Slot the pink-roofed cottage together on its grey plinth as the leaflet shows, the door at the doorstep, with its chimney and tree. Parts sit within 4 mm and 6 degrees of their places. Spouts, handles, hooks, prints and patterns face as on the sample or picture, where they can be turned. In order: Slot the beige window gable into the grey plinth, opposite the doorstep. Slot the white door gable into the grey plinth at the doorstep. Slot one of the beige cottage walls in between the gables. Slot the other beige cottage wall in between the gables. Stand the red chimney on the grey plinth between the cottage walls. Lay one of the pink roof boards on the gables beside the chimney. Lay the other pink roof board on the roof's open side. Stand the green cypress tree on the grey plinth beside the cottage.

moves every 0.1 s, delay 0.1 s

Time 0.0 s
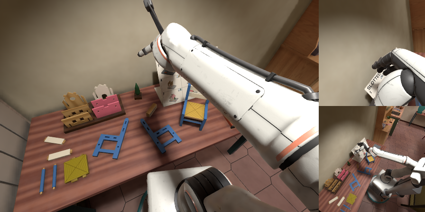C551 R499576394447558562575499566136t521485675i530648677m506649678r482650673l460647646e552538236

hold
R501500500
Ri501500500m501500500r500485502l500497502
Ri503500500m502500500r501441491l502469509
Rm503500500r502416458l509424494
Ri503501500r503428424l511413455
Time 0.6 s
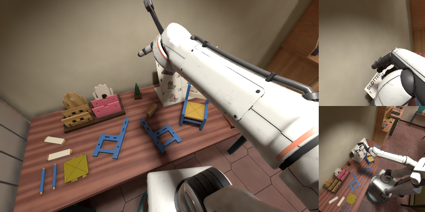C551 R499576394447558562575499566136t521485675i532648677m508649678r483590662l463611655e552538236

Rr501466433l506444432
Rr501493464l502483451
Rr501500491l501501480
Ri500499500r501501497l501501493
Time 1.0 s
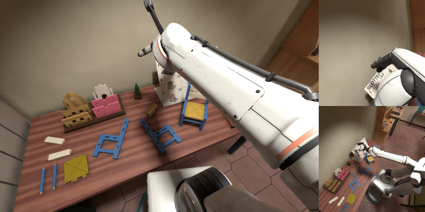C551 R499576394447558562575499566136t521484675i534648677m509649678r485556596l469554590e552538236

R496501501500499499500t500506502i500494501m500494500l501501495
R491503502499498497500t500511502i500489501m500488500l500501496
R485505504499498495500t500511501i500492499m500488500
R482507504499498495500t500511500i500496498m500488500
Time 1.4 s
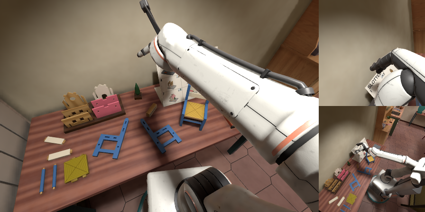C551 R495578395448561560574496567121t522494677i533635679m509639678r486557594l470555585e552537239

R478508505499497494500t500509499i500495498m500488500
R475509506498495493500t500511500i500490500m500488500
R473510507498495492500t500512500i500488500m500488500
R471510507499494492500t500512500i500487500m500488500
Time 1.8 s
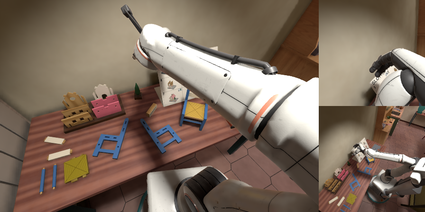C551 R485582397452568556569490572096t522507677i533625678m509624678r486557594l469555585e550534248

R469510506500494492500t500511500i500488500m500488500
R469509505500493493500t500510500i500488500m500488500
R468509505500493493500t500510500i500488500m500488500
R469508505500493493500t500509500i500488500m500488500
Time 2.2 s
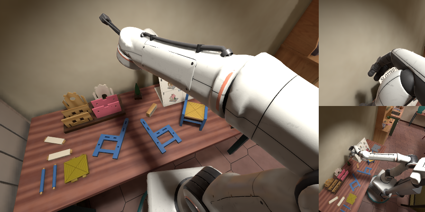C551 R471587399456574551560483578068t522520677i533610678m509609678r486557594l469555585e545532258

R468507505501492493500t500509500i500488500m500488500
R469507504501492493500t500510500i500488500m500488500
R469507503501492494500t500510500i500488500m500488500
R468506503502491494500t500510500i500489500m500495500
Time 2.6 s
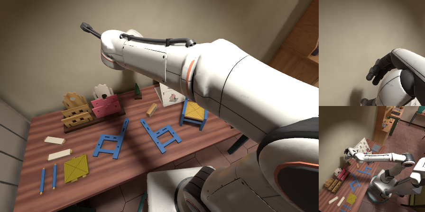C551 R457591400459578546549476584041t522532677i533595678m509593678r486557594l470555585e539531266

R468506502502491494500t500511500i500495500m500495500
R468506501502490494500t500500499i500499500m500499500
R469506500502490494500t500509498i499495499m500492498r500500498l501500498
R469506499501491495500t500502500i500499500m500499500r500499500l501500500
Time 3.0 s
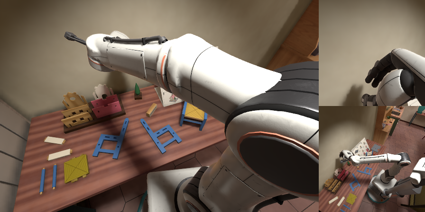C551 R441595401461582542532469590024t522541676i533587678m509587677r486557593l470555584e533531272

R469507498501491495500r500500501
R469507498501490495500t500501501l500500501
R470508498501490495500t501509498i500495499m500496499r500501499l500501499
R469509497501491495500t502519494i499490497m500490496r500500496l501500496
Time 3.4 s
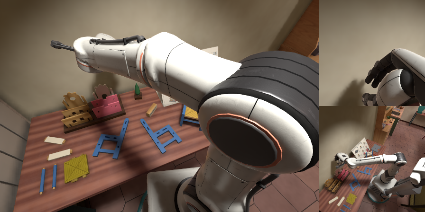C551 R427599400463585538516466593017t522547676i533585678m509586677r486557593l470556584e527532278

R470510497501491494500t499500500i500501500m500501500r500499500l501500500
R470510497501491494500r500500502
R470512496500491495500l500500502
R471513496500491495500l500500501
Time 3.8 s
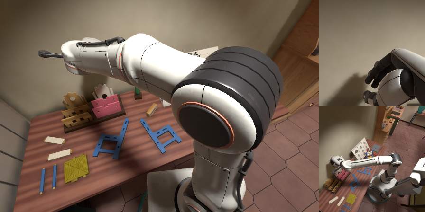C551 R415604398466588534502464593021t521546676i533588678m509588678r486557594l470555584e519534283

R472513496500492494500
R471514496500493494500
R471515496499493494500
R472515496499493495500
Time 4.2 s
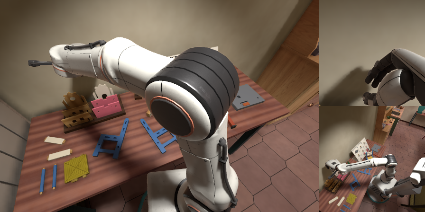C551 R402611397472591530488466593022t521545676i533588678m509588678r486557594l470555585e510538288

R472516496499493494500
R472517496499493494500
R473517495499494494500
R474517495499495493500
